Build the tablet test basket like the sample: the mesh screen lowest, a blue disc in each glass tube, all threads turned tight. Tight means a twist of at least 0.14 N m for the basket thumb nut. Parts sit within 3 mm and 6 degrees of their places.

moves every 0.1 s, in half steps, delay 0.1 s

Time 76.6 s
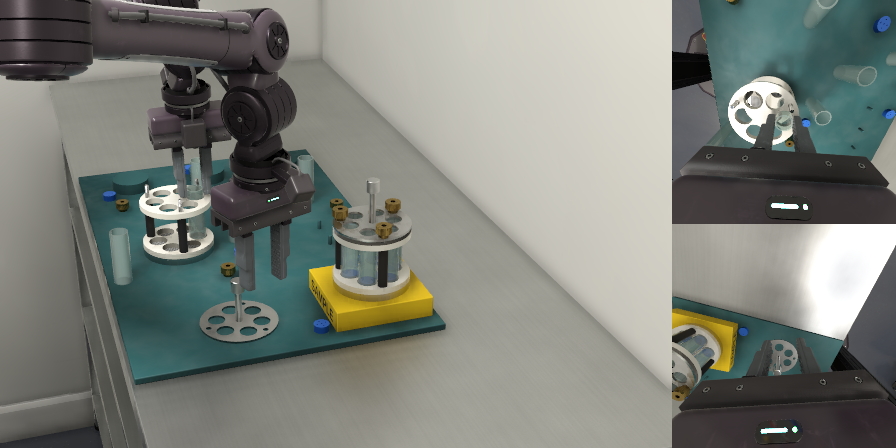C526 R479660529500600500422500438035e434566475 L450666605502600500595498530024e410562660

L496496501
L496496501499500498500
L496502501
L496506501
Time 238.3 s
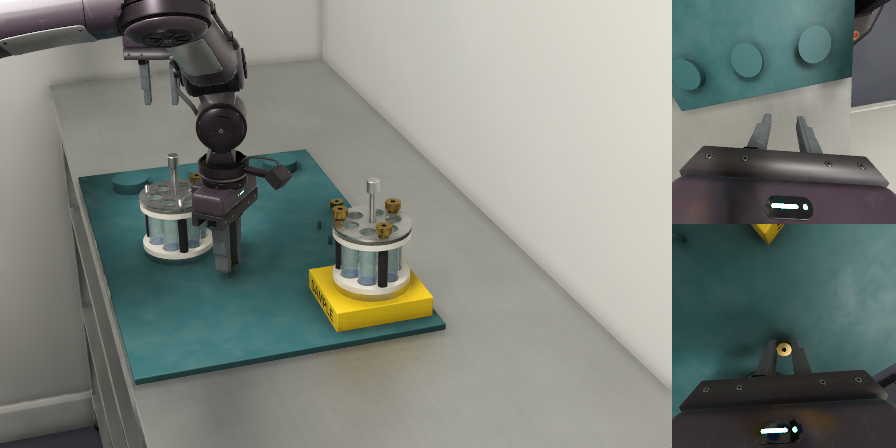C526 R463681583500600500463500407019e454569521 L426660686500600500400500497035e358565702

R487406505500496500500e485444493
R480404509500494500500
R470408517500492500500
R461416527500488500500
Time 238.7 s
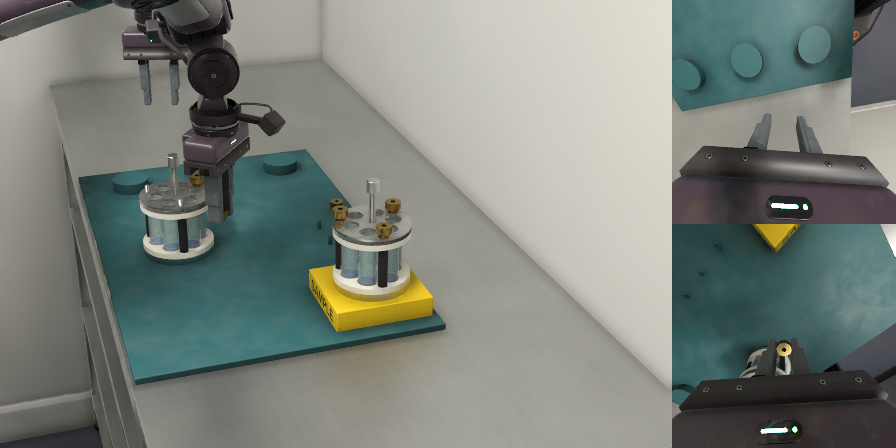C526 R460663585500600500466500406019e451559519 L426660686500600500400500497035e358565702

R446432537498482501500
R432450546498478501500
R423472552500474500500e490478555
R422494554501474502500e492488560
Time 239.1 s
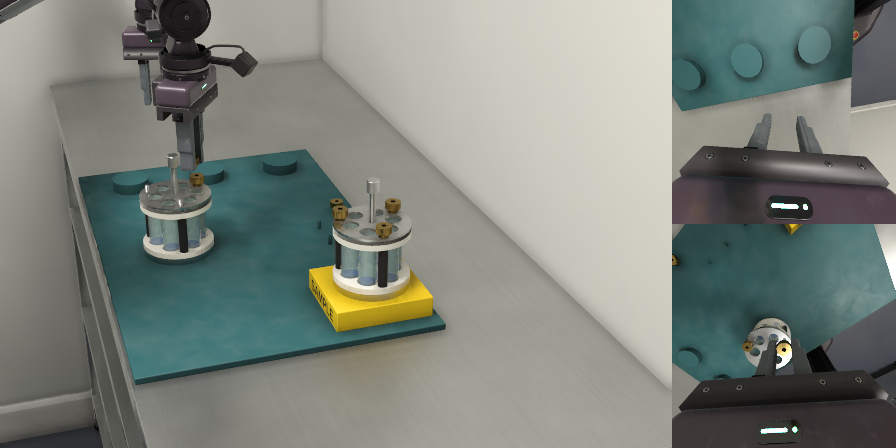C526 R449648593500600499478499402019e448551524 L426660686500600500400500497035e358565702

R430518547501478502500
R444538538500482500500
R465548521502490499500
R485548506503496501500
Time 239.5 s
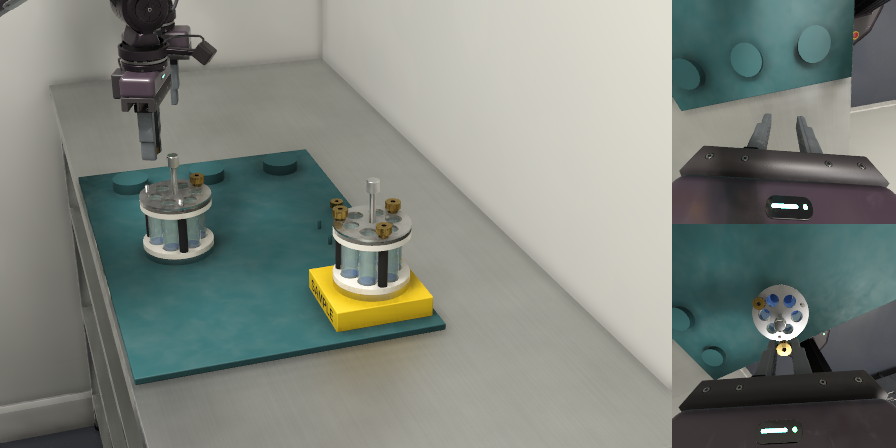C526 R433652605500600499496499400019e447553539 L426660687500600500400500497035e359565702

R497538497
R499522496
R499508498
hold
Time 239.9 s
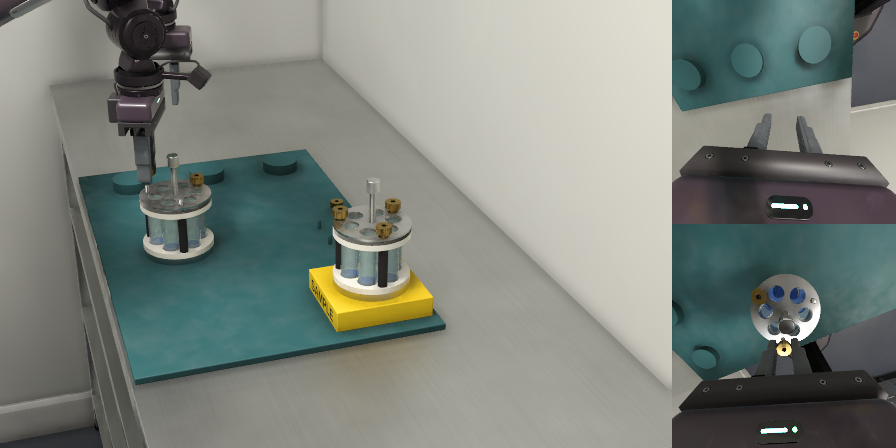C526 R432659605499600500497500400019e448556540 L427660686500600500400500497035e359565702

hold
hold
R499504496
R499508496
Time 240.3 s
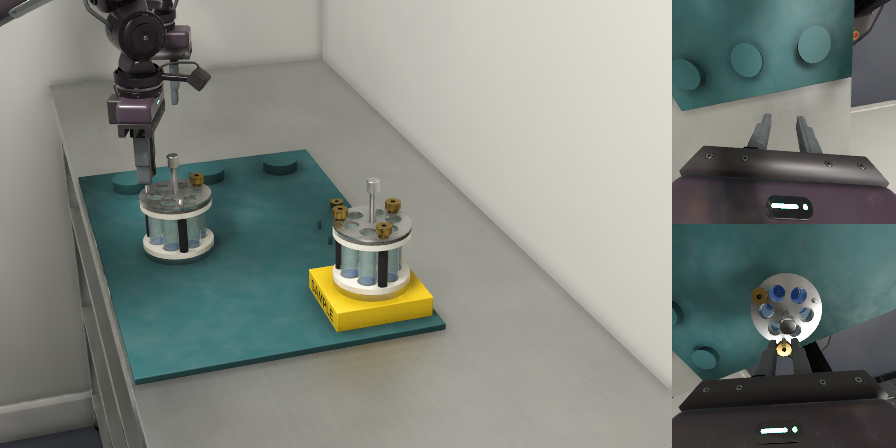C526 R432660605500600500497500400019e448557540 L426660686500600500400500497035e358565702

R497508499
R497508499
R499512496
R499514496
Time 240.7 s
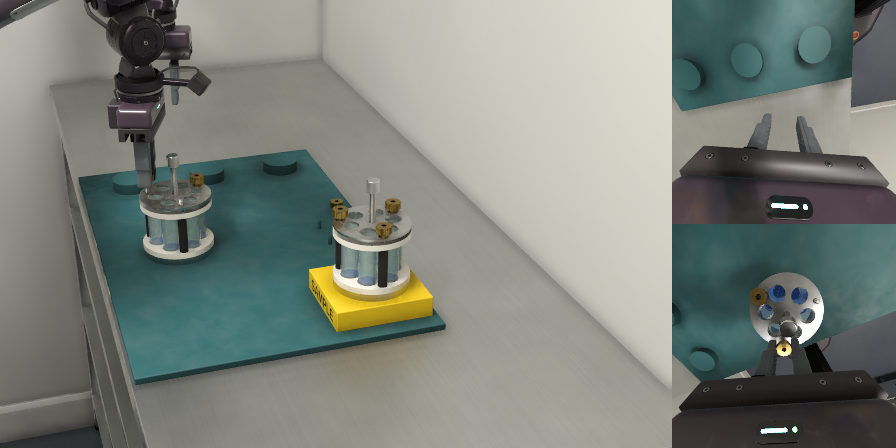C526 R432662605500600500497500400019e449558541 L426660686500600500400500497035e358565702

hold
R499502498
hold
hold
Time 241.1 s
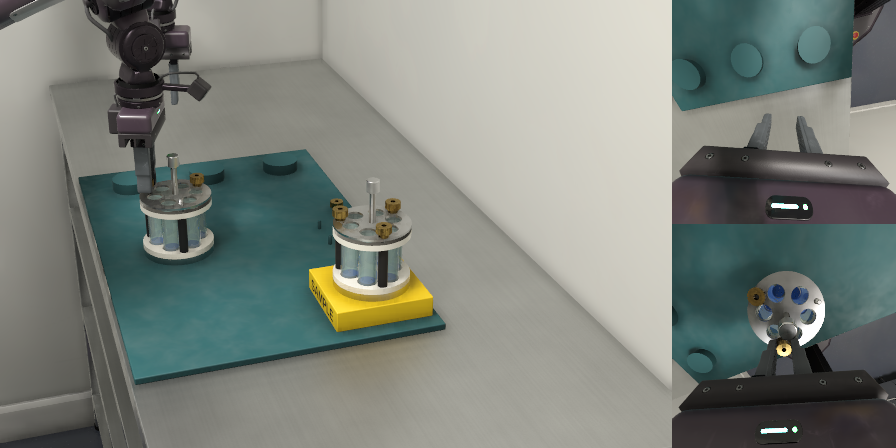C526 R432663605500600500497500400019e449559541 L426660686500600500400500497035e359565702

R499502498499542498500e501506504
R499502498499584498500
R499502498500600500500
R499502498500602500500
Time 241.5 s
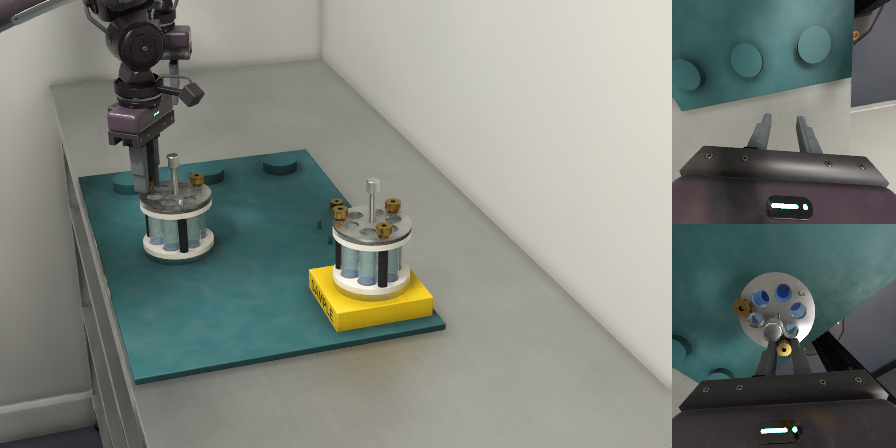C526 R432663605500600500449500414019e450562540 L426660686500600500400500497035e359565702

R499502498499602498500e508526499
R499502498499602498500e506516498
R499504498500602500500e501504502
R499504498500602500500
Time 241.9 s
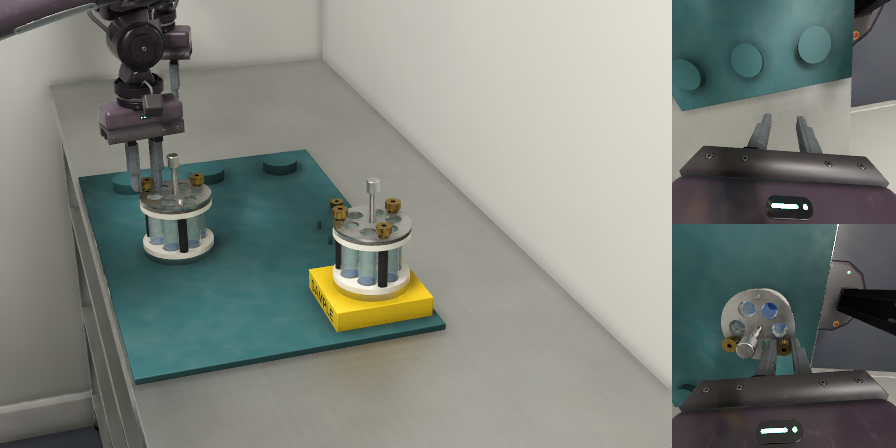C526 R432663605500600500407500464019e452566540 L426660686500600500400500497035e359565702

R499504498499602498500e500504504
R499504498499602498500e498496505
R499504498499602498500
R499504498499596498510
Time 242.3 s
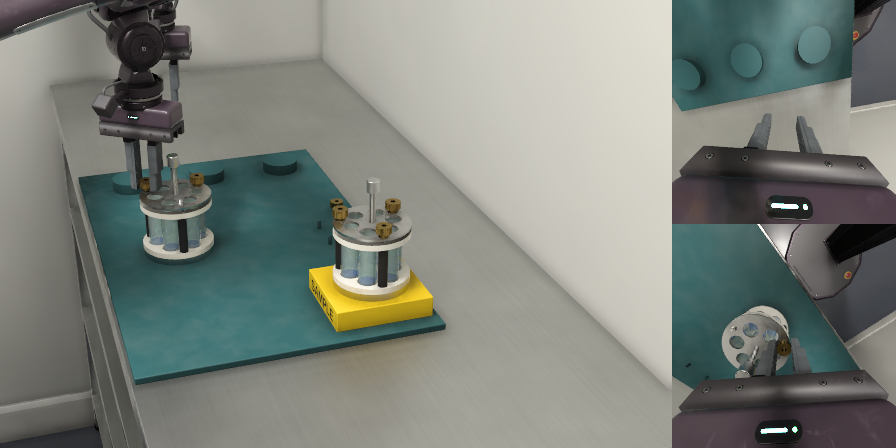C526 R432663605500600500408500538019e451566540 L426660686500600500400500497035e359565702

R499504498500560500508
R499502498500522500500
hold
hold
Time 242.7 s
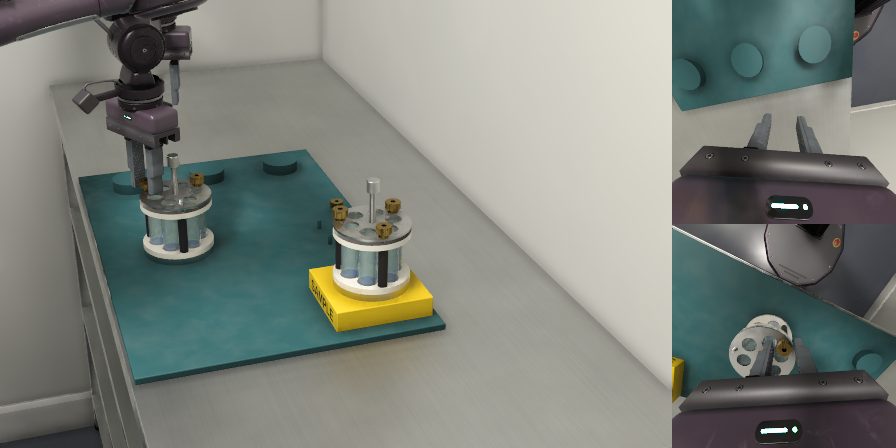C526 R432664605499600500427500569029e452569539 L427660686500600500400500497035e359565702

R497498497
hold
hold
hold
hold
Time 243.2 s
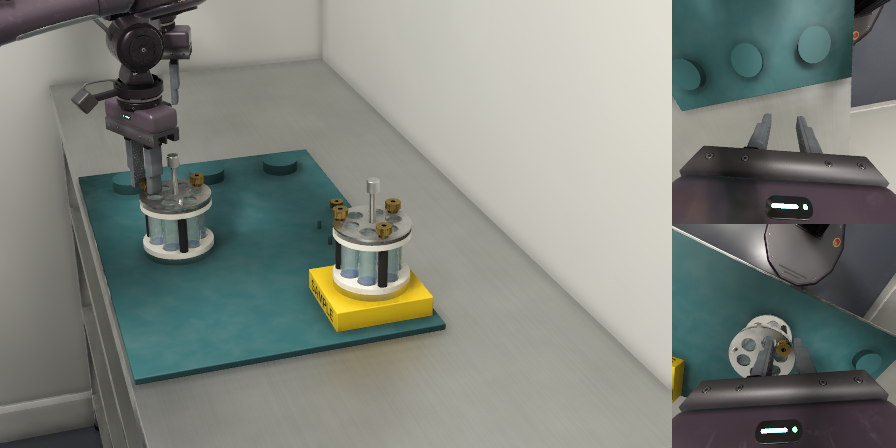C526 R432664605500600499427500569027e452569539 L426660686500600500400500497035e358565702

hold
R499500496500456500500e496484506
R499498496500412500500
R497498499502398499500
R497498499501398502500e490474508
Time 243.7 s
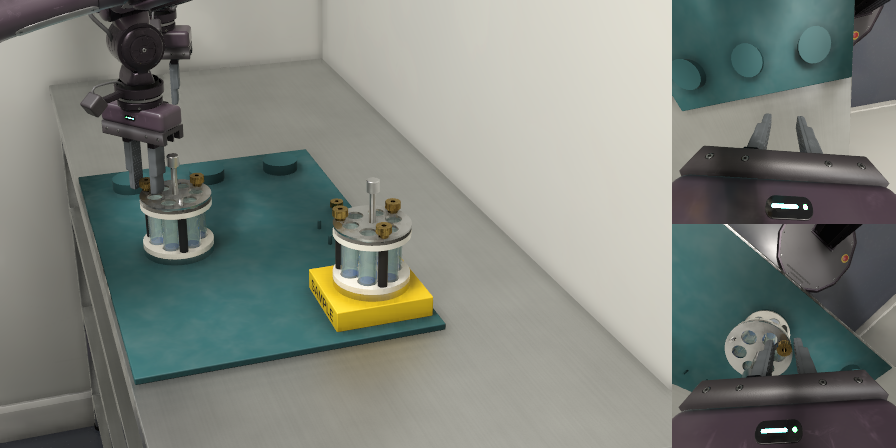C526 R432664605500600499409500542027e452566540 L426660686500600500400500497035e358565702

R499498496500398500500
R499498496500398500500
R499498496500398500500e489472510
R499498498501396502500
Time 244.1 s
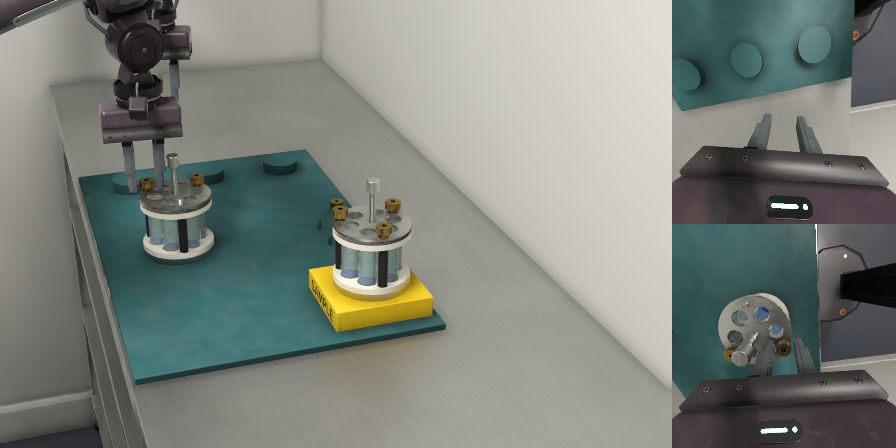C526 R432664605500600499406500466027e450561541 L426660686500600500400500497035e358565702

R499498498501396502500
R499498498502398499500e484472510
R499498496502398499500
R499498496500398500500
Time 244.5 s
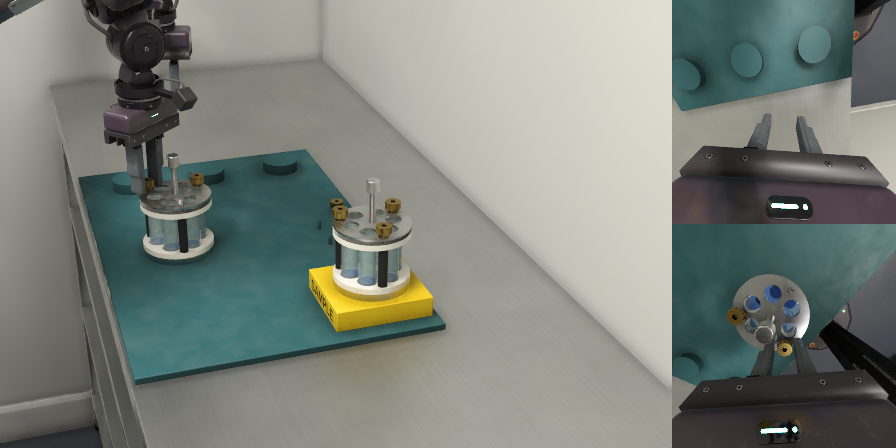C526 R432664605500600500458500409027e447554543 L426660686500600500400500497035e359565702

R497498497500398500500e480474516
R499498496500396500500
R499498498500396500500
R499498498501398502500e478474517
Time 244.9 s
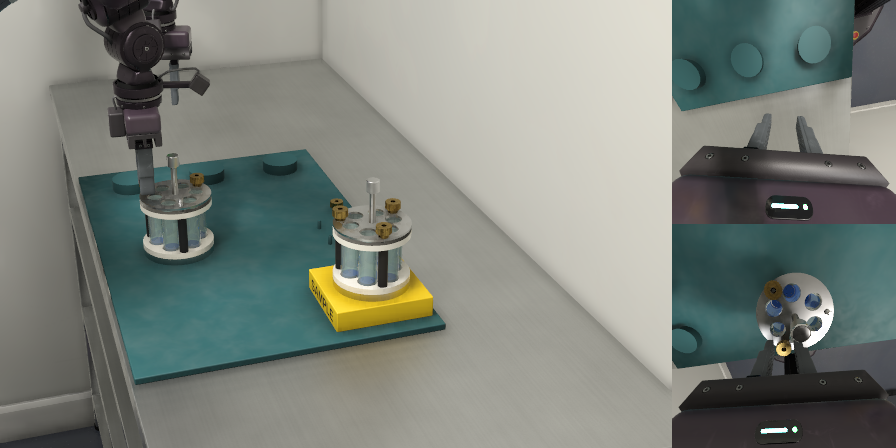C526 R432664605500600499534499406027e442548546 L426660686500600500400500497035e358565702

R499498498501398502500
R499498496500396500500
R497500497500398500500
R499498498501398502500e473476519
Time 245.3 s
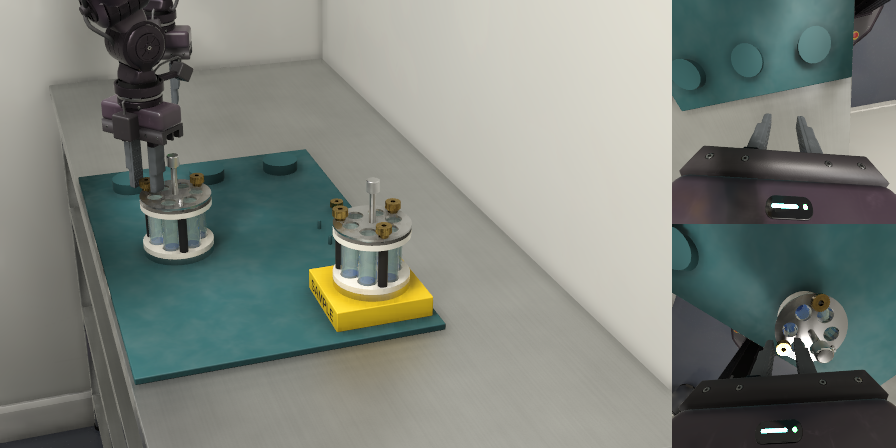C526 R432663605500600499594500467027e436541550 L426660686500600500400500497035e359565702

R499498498501398502500
R499498496502396499500e488490509
R499498496502398499500e497498503
R499498496501398502500e501502502
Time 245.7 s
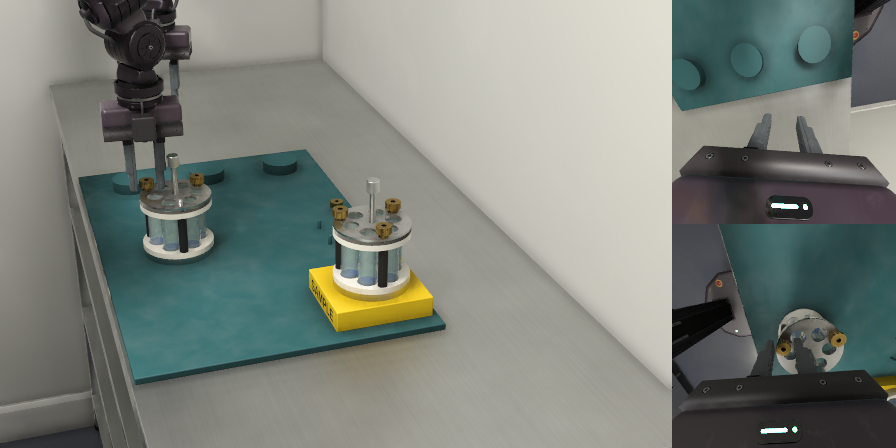C526 R432663605500600500590500543027e432538552 L426660686500600500400500497035e359565702

R499498496500396500500e503506501
R499498498500404500500e501504502
R497500499500442500500
R497498499500480500500
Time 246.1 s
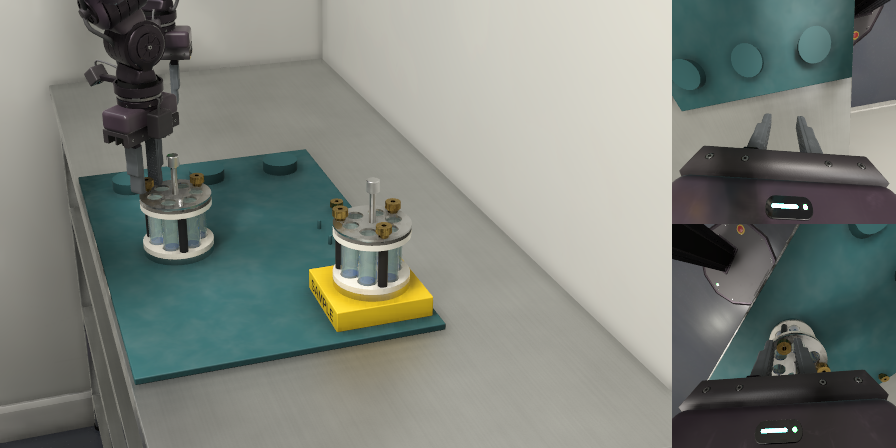C526 R432663605500600500540500592027e432538552 L426660686500600500400500497035e359565702

hold
R499500496500500500472
hold
hold
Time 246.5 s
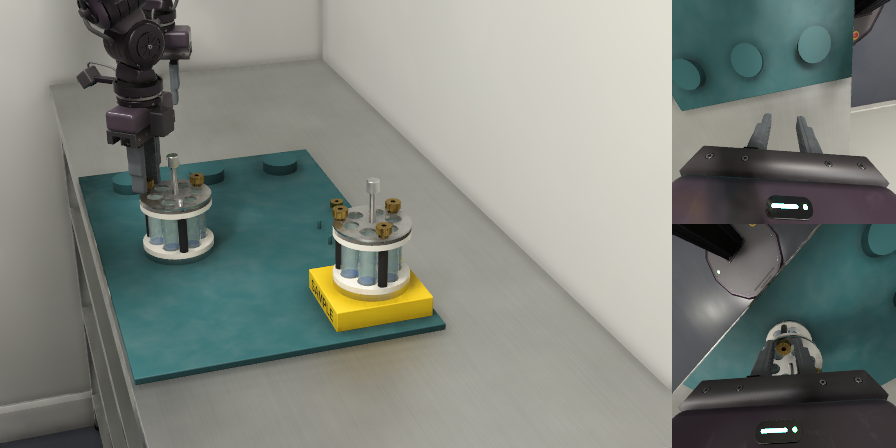C526 R432663605500600500537500593027e432538552 L426660686500600500400500497035e358565702

hold
hold
hold
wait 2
R499498498500544500500
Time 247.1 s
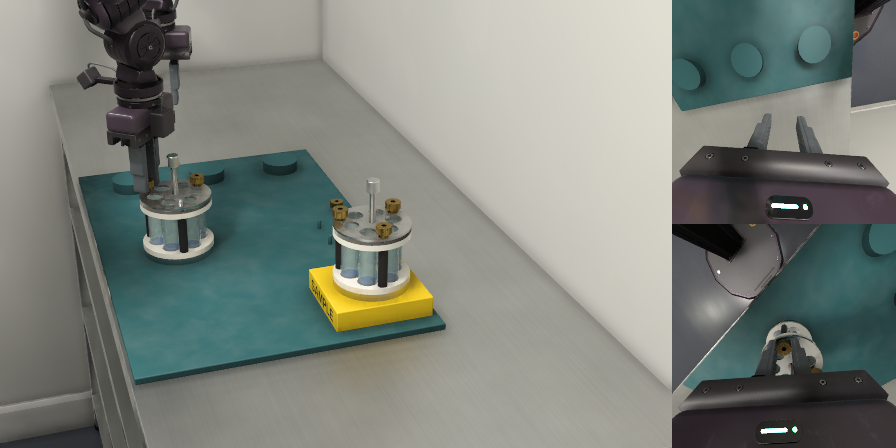C526 R432663605500600500537500593019e432538552 L426660686500600500400500497035e359565702

R499498498500586500500
R499498498502600499500
R499498498500602500500
R499498498500602500500
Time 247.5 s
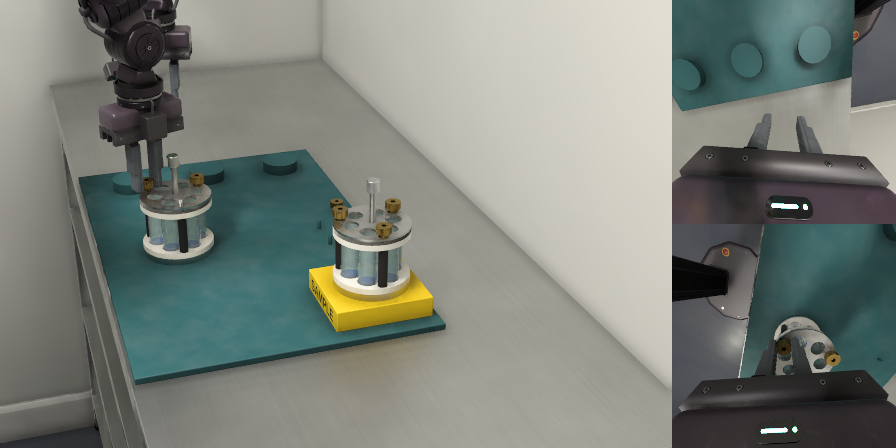C526 R432663605500600500588501547019e438543548 L426660686500600500400500497035e358565702

R499498498499602498500e522524490
R499498498499602498500
R499498498499604498500
R499498498502604499500e519528489
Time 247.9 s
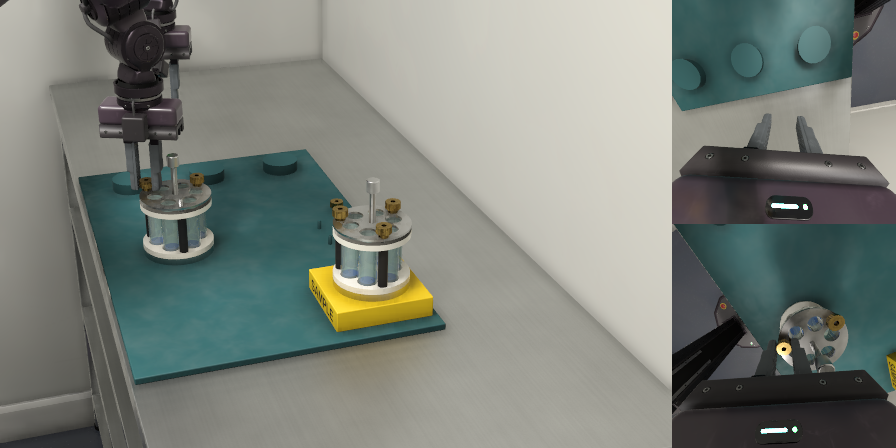C526 R432663605500600499596500471019e443549545 L426660686500600500400500497035e358565702

R499498498501602497500
R499500496499602498500
R499500496500602500500
R499500496499602498500e513526495
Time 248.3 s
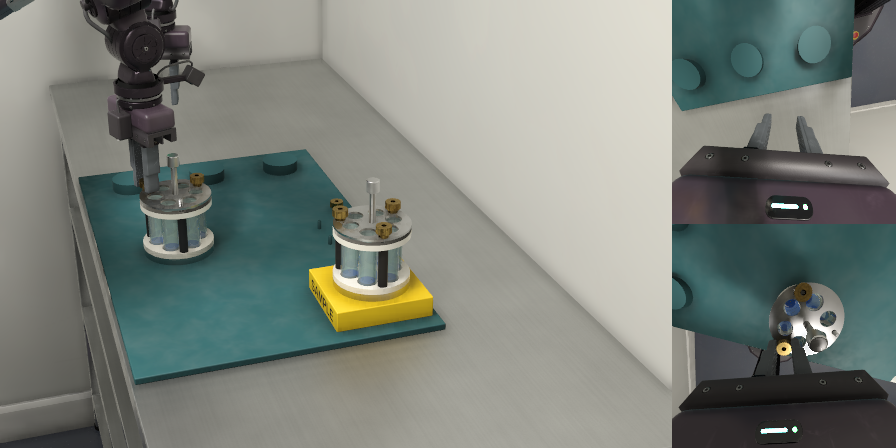C526 R432663605500600500556500417019e446553543 L426660686500600500400500497035e358565702

R499500496499602498500
R499500496500602500500
R499500496500602500500e509524497
R499500496499602498500
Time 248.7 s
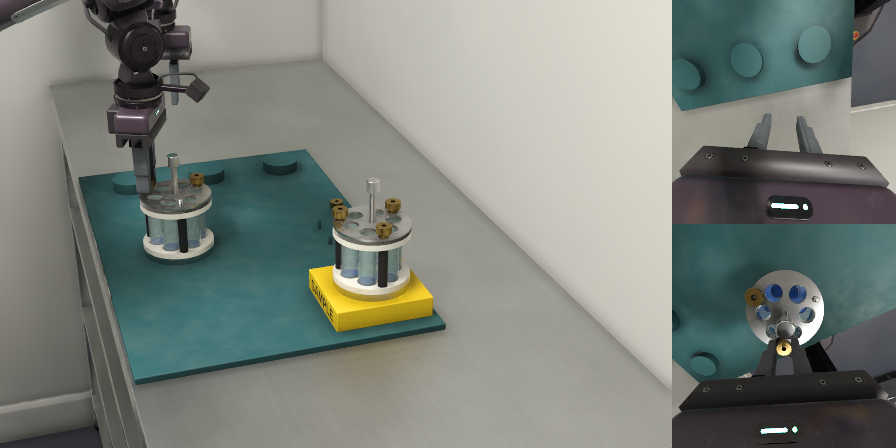C526 R432663605500600500482500402019e449560541 L426660686500600500400500497035e359565702

R499500496499602498500
R499500496500602500500
R499500496500602500500e508524497
R499500496500602500500e499498503
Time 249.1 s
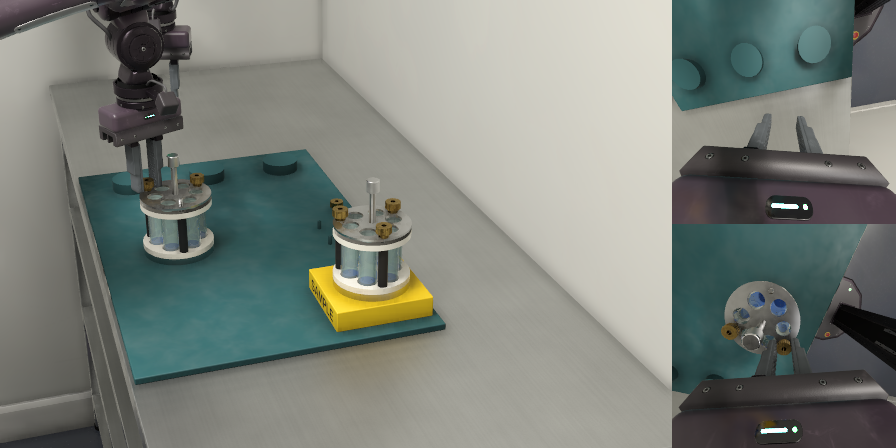C526 R432663605500600500418500442019e451565540 L426660686500600500400500497035e359565702

R499500496500602500500
R499500496500602500500e499500503
R499500496500604500500e498494505
R499500496500602500500
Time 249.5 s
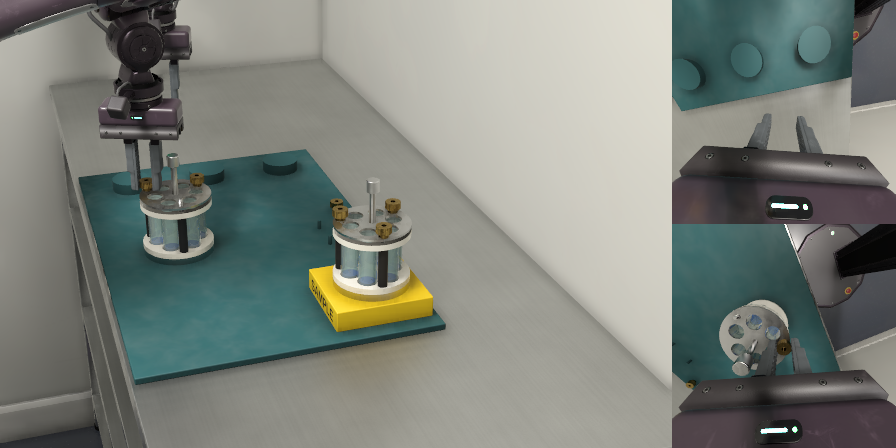C526 R432664605500600500401500516019e452566540 L426660686500600500400500497035e358565702

R499500496500596500510
R499500496500560500508
hold
hold
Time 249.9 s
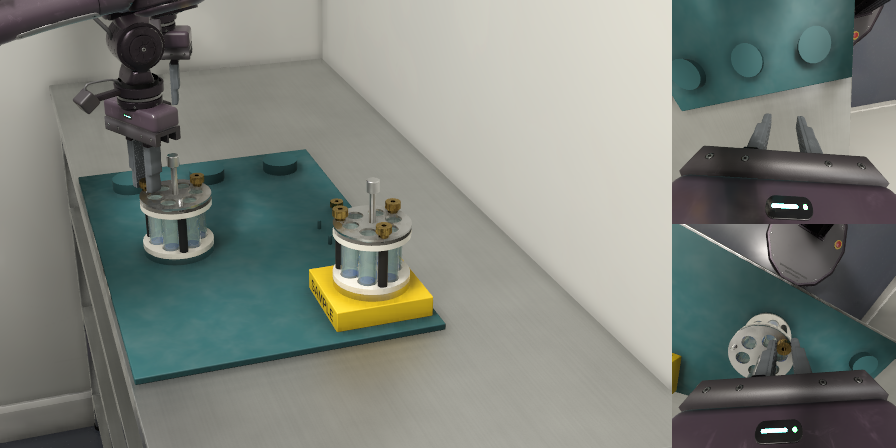C526 R432664605500600500425500566019e452569539 L426660686500600500400500497035e359565702

R499498496
R499498496500500500500
R497498499
hold
hold
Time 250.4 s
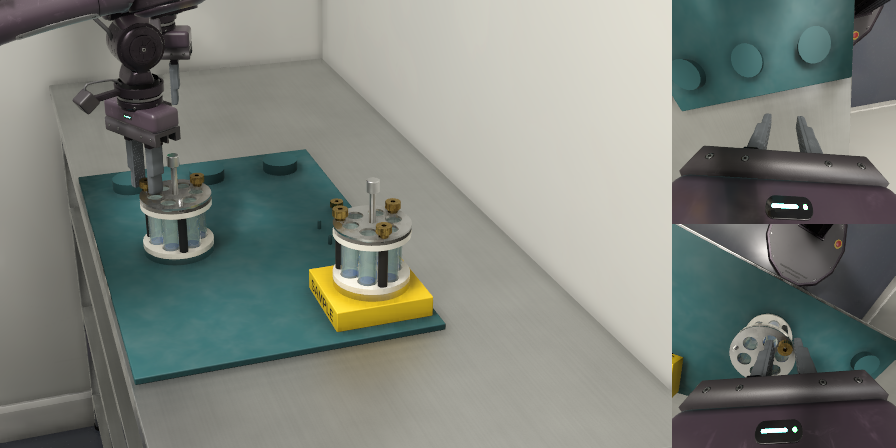C526 R432664605500600500425500566027e452569539 L426660686500600500400500497035e359565702

hold
R499498496500456500500e495482504
R499498496500414500500
R499498498500400500500
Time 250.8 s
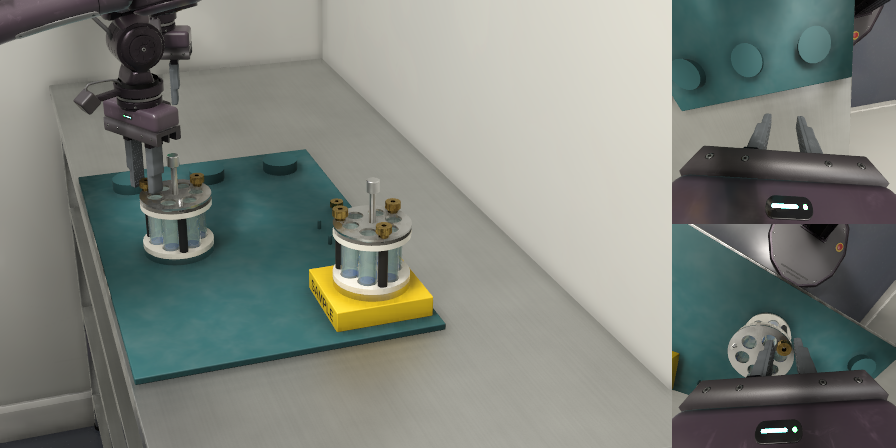C526 R432664605500600500417500556027e452567539 L426660686500600500400500497035e358565702

R499500498500398500500e491476510
R499500496500396500500
R497498497500396500500
R499498496500398500500e488472509
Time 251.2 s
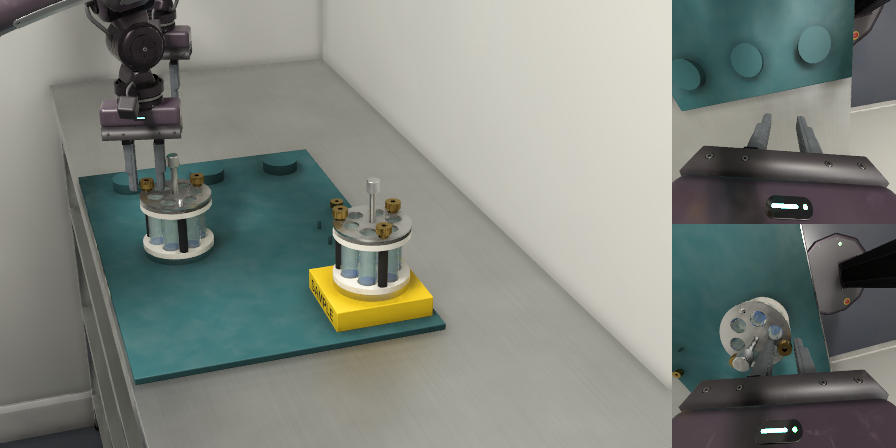C526 R432664605500600499404500472027e450561541 L426660686500600500400500497035e358565702

R499498498501398502500
R499498498501398502500
R499498498500398500500e485472512
R497498497500398500500
